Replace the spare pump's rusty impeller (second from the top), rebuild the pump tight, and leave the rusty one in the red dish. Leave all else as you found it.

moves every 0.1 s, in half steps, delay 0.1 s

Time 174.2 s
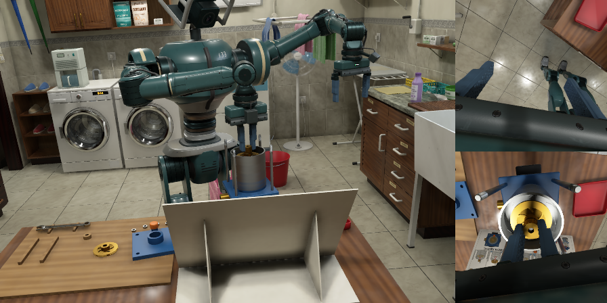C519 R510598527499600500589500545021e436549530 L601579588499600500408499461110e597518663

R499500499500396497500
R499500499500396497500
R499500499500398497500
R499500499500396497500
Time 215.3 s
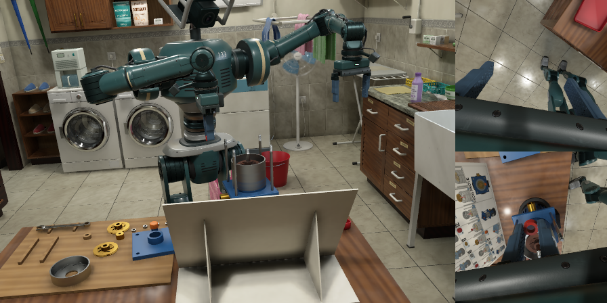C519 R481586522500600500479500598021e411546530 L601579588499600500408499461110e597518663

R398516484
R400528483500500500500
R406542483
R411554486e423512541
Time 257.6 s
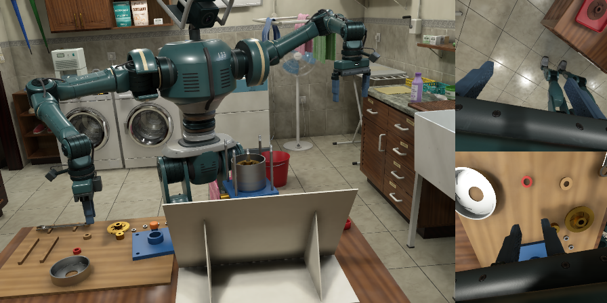C519 R393639507500600500478500597032e355554564 L601579589500600500409499460110e595518664

R446556491
R473548495
R493532498
hold
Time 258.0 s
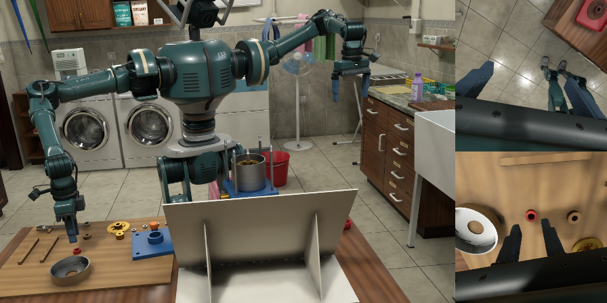C519 R381650506500600500478500598032e355556563 L601579589500600500409499460110e595518664

hold
hold
R500500500
R500504500
R500520500
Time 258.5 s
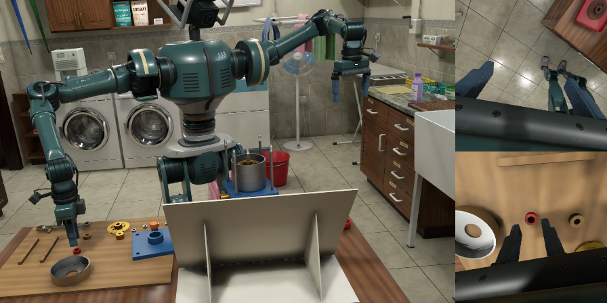C519 R381652506500600500478500598032e356556563 L601579589500600500409499460110e595518664

R500536500e510506485
R500538500e513508482
R501528499
R501516501
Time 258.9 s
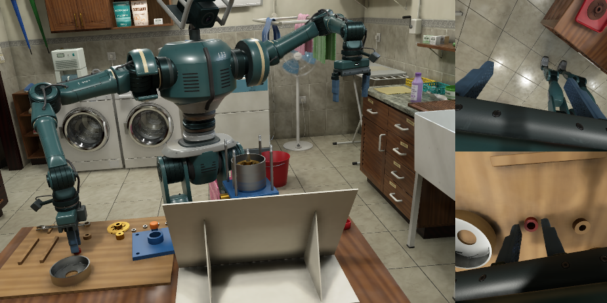C519 R381658506500600500478500598032e358558560 L601579589500600500409500460110e595518664

hold
hold
R499500501500500500468
hold
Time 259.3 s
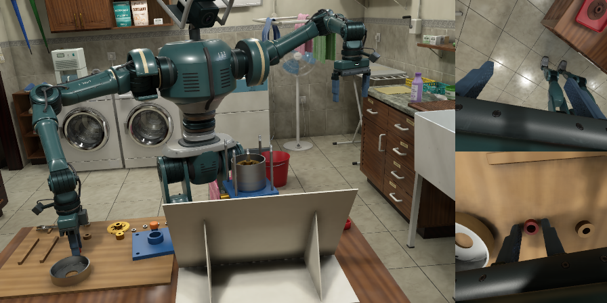C519 R382660506500600500478500598032e358558559 L601579589500600500409500460110e595518664

hold
hold
hold
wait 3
R501476499
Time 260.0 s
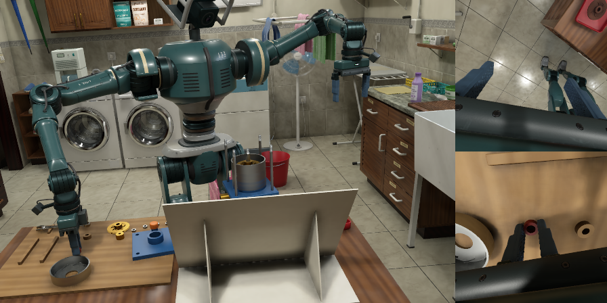C519 R381660506500600500478500598021e358558560 L601579589500600500409499460110e595518664

R506450500
R525432503
R549428508
R568428510
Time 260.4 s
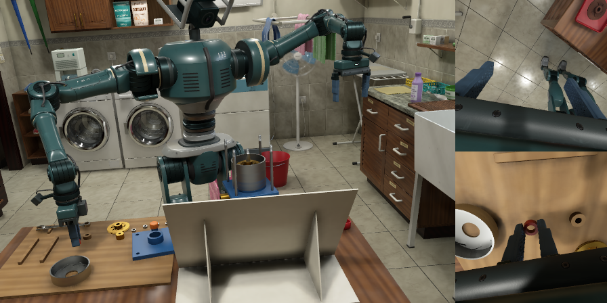C519 R384651506500600500478500598021e356556563 L601579589500600500409500460110e595518664

R576432513
R578436514
R580436514
R580436514
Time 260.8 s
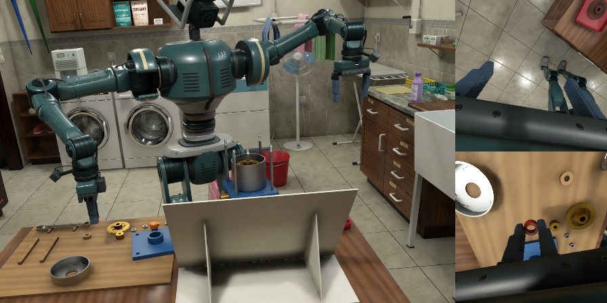C519 R400636509500600500479500598021e356554563 L601579589500600500409500460110e595518664

R580436514
R580436514
R579438513e530492460
R580436514e536490457
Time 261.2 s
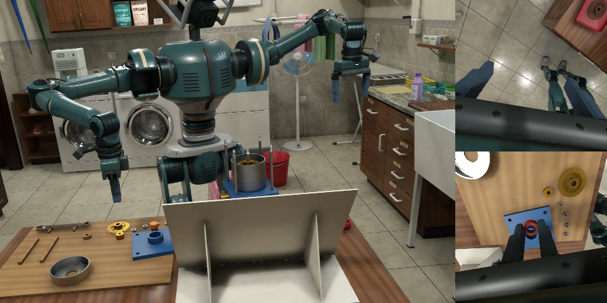C519 R418622512500600500479500598021e360554557 L601579589500600500409500460110e595518664

R580436514e540490455
R580436514e546488453
R580436514e552484450
R579436513
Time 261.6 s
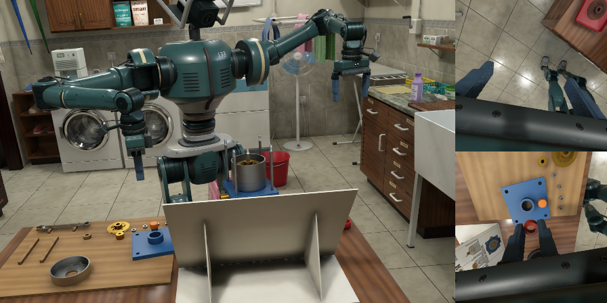C519 R435608514500600500479500598021e368551547 L601579589500600500409500460110e595518664

R582436513
R583440514
R587446516
R593456516
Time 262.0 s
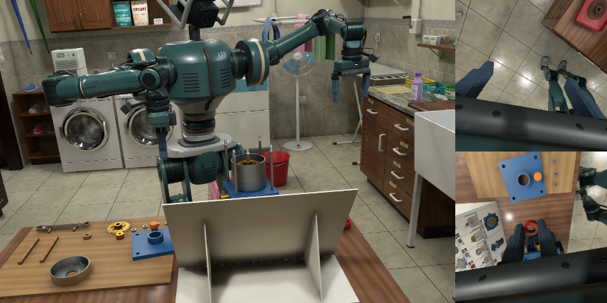C519 R453594517500600500479500598021e381547538 L601579589500600500409500460110e595518664

R599468516
R602480516e591478471
R603492517
R603502517
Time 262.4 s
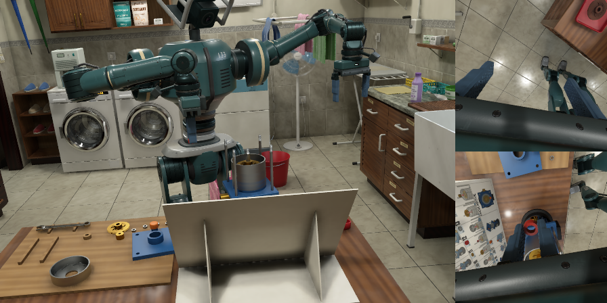C519 R474587521500600500479500598021e401543530 L601579589500600500409500460110e595518664

R603506517
R599506516
R596508516
R580512514
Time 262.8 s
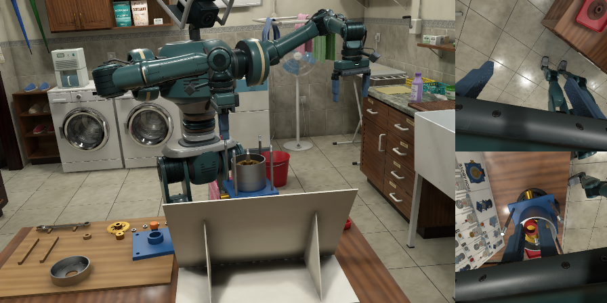C519 R496587524499600500479500598021e422542527 L601579589500600500409500460110e595518664

R559516510
R532526505
R510532502
R500522500501500499500
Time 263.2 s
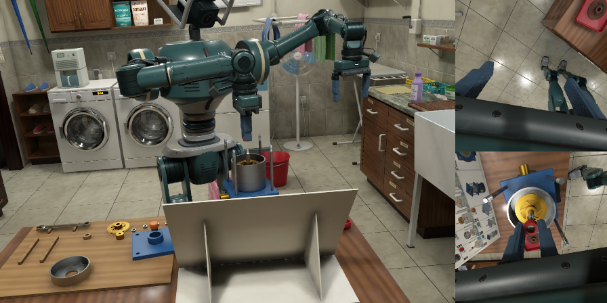C519 R510591527500600499479500598021e435543528 L601579589500600500409500460110e595518664

hold
hold
hold
R499508499
R499518499
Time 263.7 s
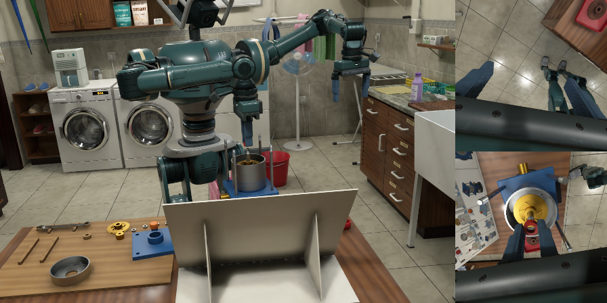C519 R510594527500600500479500598021e435544528 L601579589500600500409499460110e595518664

R500526500
R500528500
R500528500
R500528500
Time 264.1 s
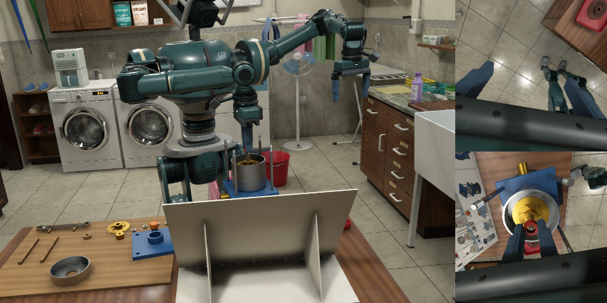C519 R510599526500600500479500598021e435547528 L601579589500600500409499460110e595518664

R500526500
R500522500
R500518500
R500514500
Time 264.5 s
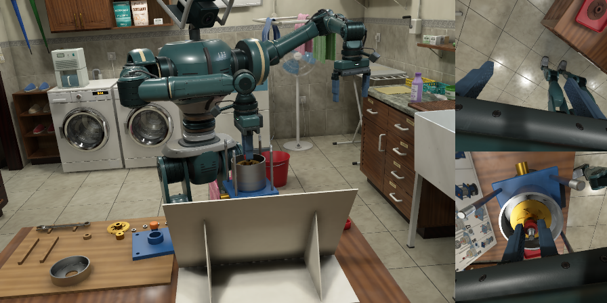C519 R510604526500600500479500598021e435550528 L601579589500600500409499460110e595518664

hold
hold
R500504500500500500535
hold
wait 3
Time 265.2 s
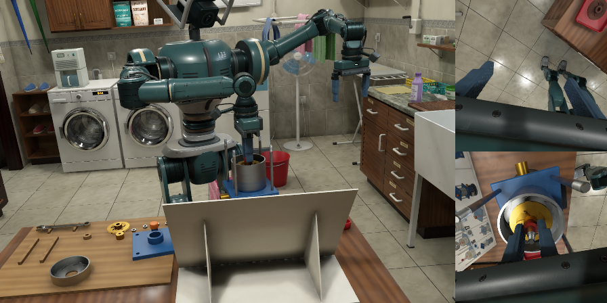C519 R510606526500600500479500598021e435550528 L601579589500600500409500460110e595518664

hold
hold
hold
R500498500
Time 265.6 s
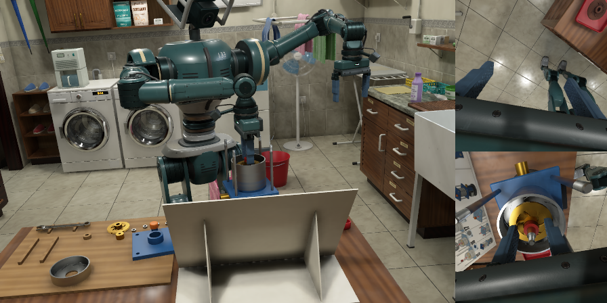C519 R510607526500600500479500598045e435551528 L601579589500600500409499460110e595518664

hold
hold
hold
R500486500
R500464500
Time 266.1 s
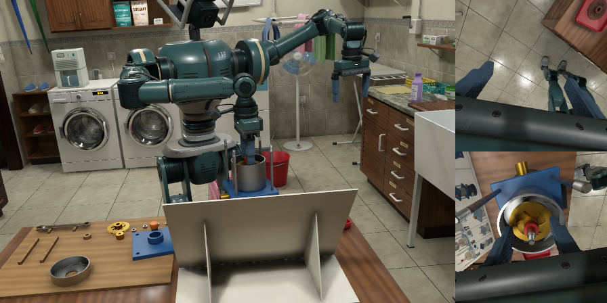C519 R510606526500600500479500598056e435551528 L601579589500600500409500460110e595518664

R492440497
R475422491
R451430481
R426456469
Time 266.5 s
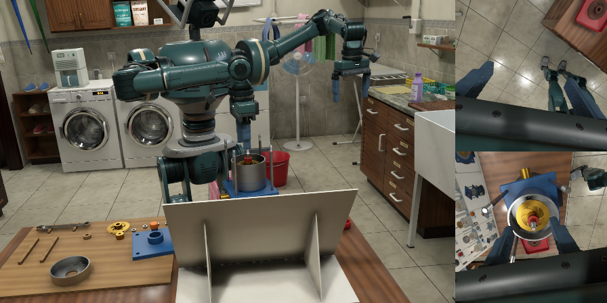C519 R506592525500600500479500598056e432545528 L601579589500600500409499460110e595518664

R407476461
R402490461
R402496461
R402498461
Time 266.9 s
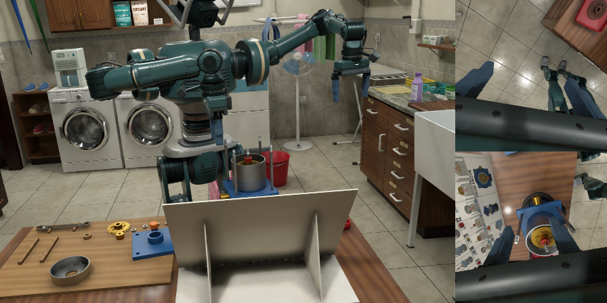C519 R486588517501600500479500598056e415543527 L601579589499600500409499460110e595518664

R403496460e418496518
R400496460499500501500
R400496460
R403498460
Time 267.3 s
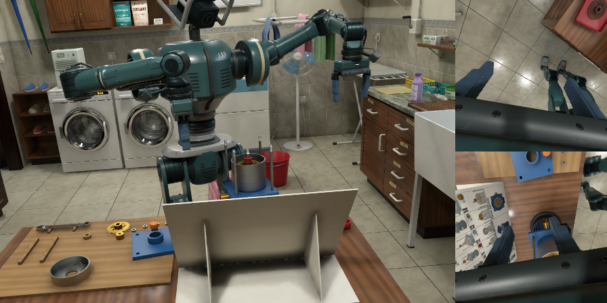C519 R465587509501600500479500598056e396543531 L601579589499600500409499460110e595518664

R403504460
R403516460
R407530461
R412544463
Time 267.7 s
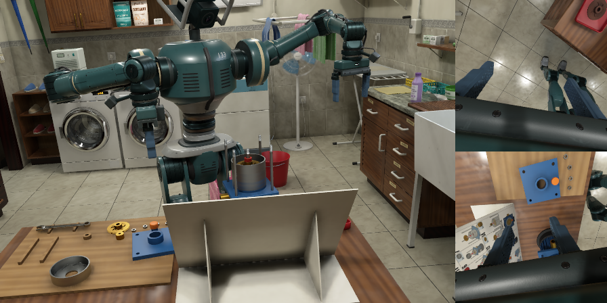C519 R444589500500600500479500598056e382545538 L601579589499600500409499460110e595518664

R419556467
R426568469
R431572472
R431574472
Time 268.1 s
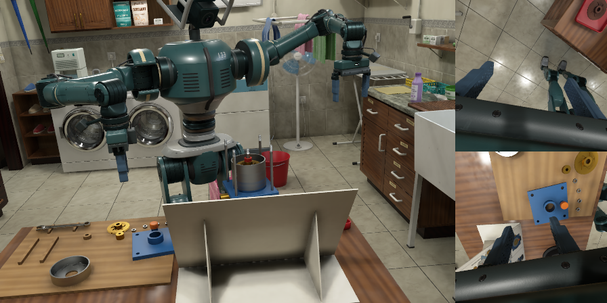C519 R426602493500600500479500598056e372550544 L601579589500600500409499460110e595518664

R431574472
R433574470
R433574470e493512507
R433574470e497508503
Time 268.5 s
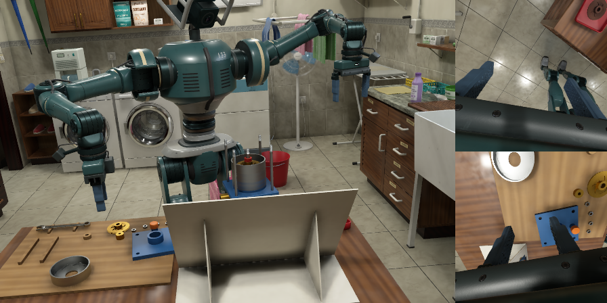C519 R411618487500600500479500598056e368554548 L601579589500600500409499460110e595518664

R431574472
R431576472
R434576472499500499500
R438574473
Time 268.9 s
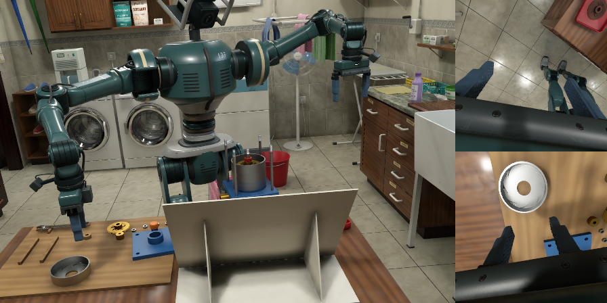C519 R396635481500600500478500598056e368557548 L601579589500600500409499460110e595518664

R454564481500500500500
R478552491
R494532497
R500512500
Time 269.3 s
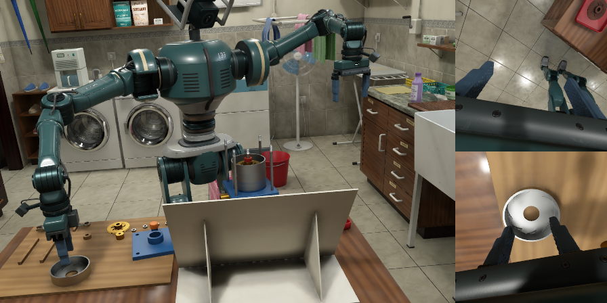C519 R387648478500600500478500598056e372563545 L601579589500600500409499460110e595518664

hold
hold
R500500500
R500500500500500500540
R500500500500500500540
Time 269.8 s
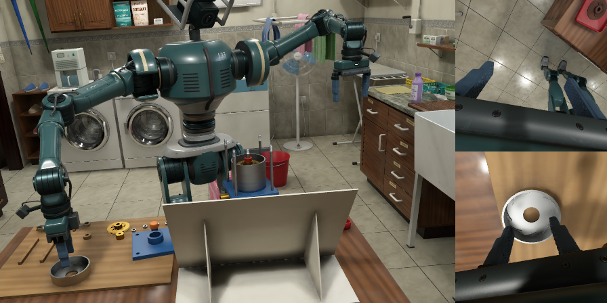C519 R387648478500600500478500598056e373563545 L601579589500600500409499460110e595518664

R500500500500500500540
R500500500500500500540
R500500500500500500533
hold
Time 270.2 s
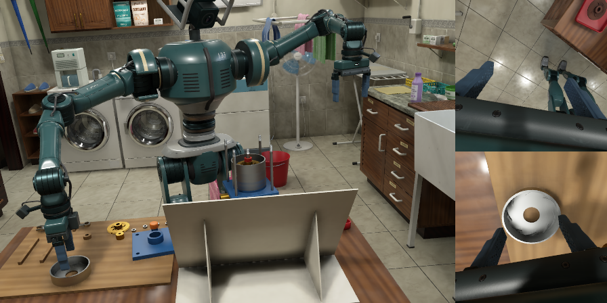C519 R387648478500600500478500598086e373563545 L601579589500600500409500460110e595518664

hold
hold
hold
hold
R500508500
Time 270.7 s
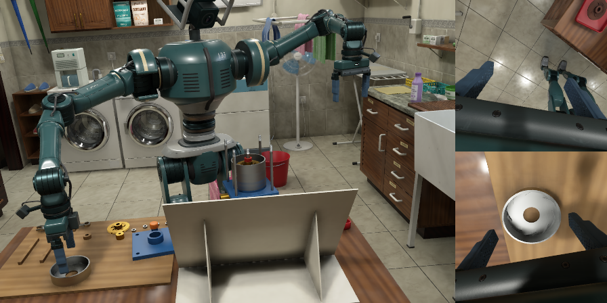C519 R387648478500600500478500598110e373563545 L601579589500600500409500460110e595518664

R501522501
R501532501
R500534500
R500530500
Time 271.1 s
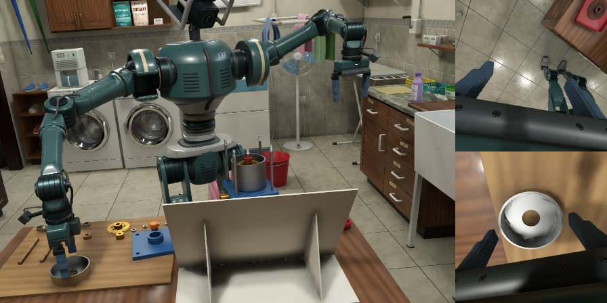C519 R387653478500600500478500598110e374565544 L601579589500600500409500460110e595518664

R501524501
R500516500500502500500
hold
hold
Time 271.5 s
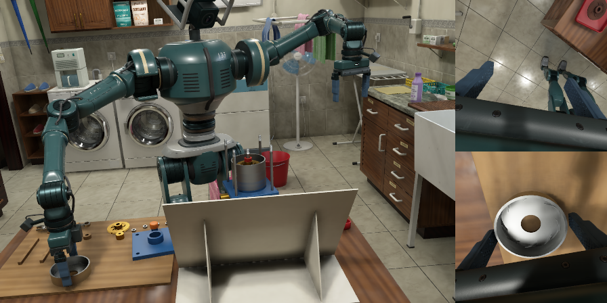C519 R387658478500600500479500598110e376568543 L601579589500600500409499460110e595518664

hold
R500500500500500500460
R500500500500500500460
R500500500500500500460
R500500500500500500460
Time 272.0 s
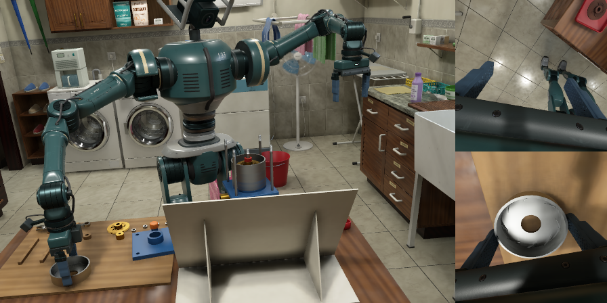C519 R387658478500600500479500598100e376568543 L601579589500600500409499460110e595518664

R500500500500500500490
R500500500500500500490
R500500500500500500490
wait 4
R500474500
R506448503
R522424509
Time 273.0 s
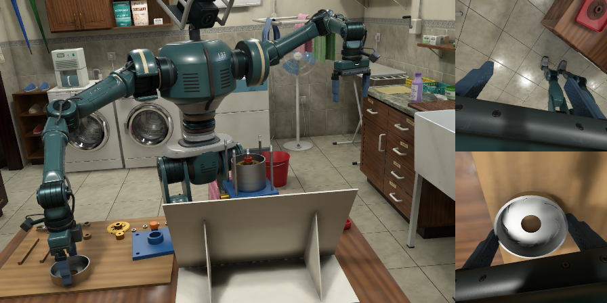C519 R387656478500600500479500598099e375567544 L601579589500600500409500460110e595518664

R542412518
R555410522500498500500
R563414525
R567416527
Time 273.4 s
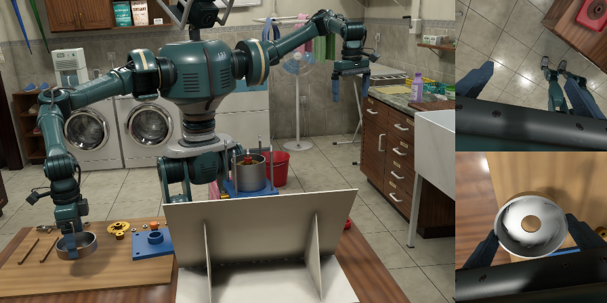C519 R395639481500600500479500598099e369559547 L601579589500600500409500460110e595518664

R567416527
R567416527
R567416530e506474492
R566418528
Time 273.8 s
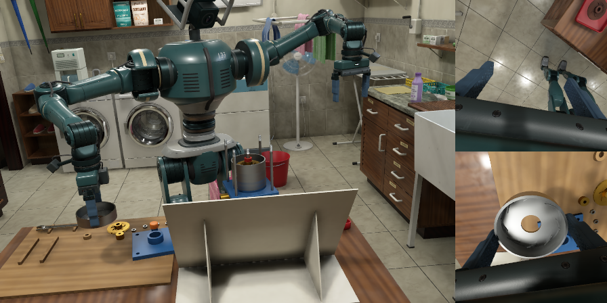C519 R410620487500600500479500598099e368555548 L601579589500600500409500460110e595518664

R567418527
R569418528
R569418528
R570422530
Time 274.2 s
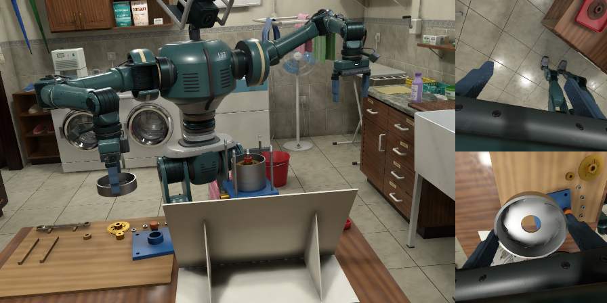C519 R425603493500600500479500598099e371550545 L601579589500600500409500460110e595518664

R573430530
R584440533
R590454536
R595474539e559478469
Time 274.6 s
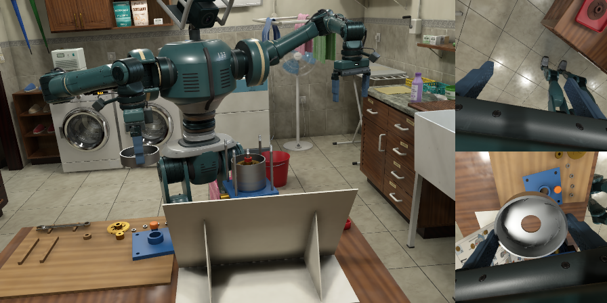C519 R442587499501600500479500598099e379545539 L601579589500600500409500460110e595518664

R600488540
R600498540500500500500
R601502541
R601504541
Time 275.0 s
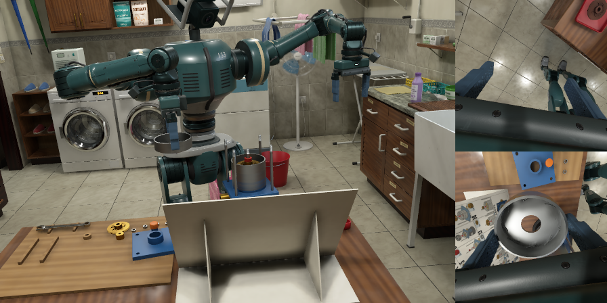C519 R463584508500600500479500598099e393542532 L601579589500600500409500460110e595518664

R600504540
R603504540
R600504540
R600504540
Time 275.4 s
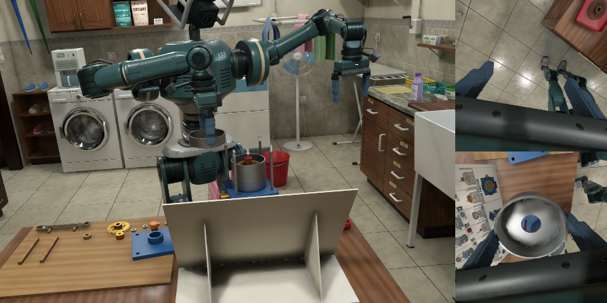C519 R485585517500600500479500598099e412541528 L601579589500600500409500460110e595518664

R597504540500500500500
R581506533
R560512525
R532524513
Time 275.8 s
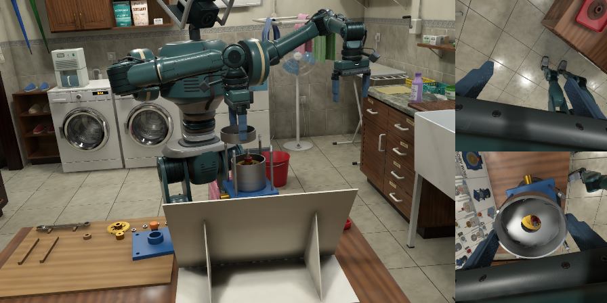C519 R506586525500600500479500598099e432541528 L601579589500600500409500460110e595518664

R513532504
R500524500
R500508500
R500498500
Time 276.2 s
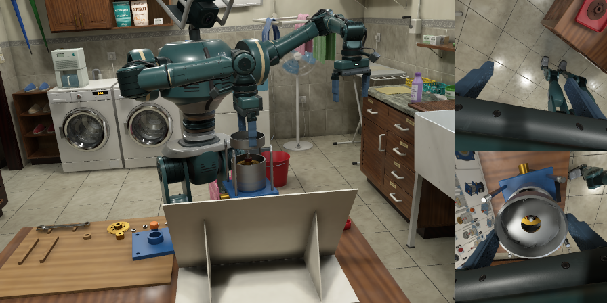C519 R510592526500600500479500598099e435543528 L601579589500600500409500460110e595518664

hold
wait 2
R499506499
R500514500
R499522501
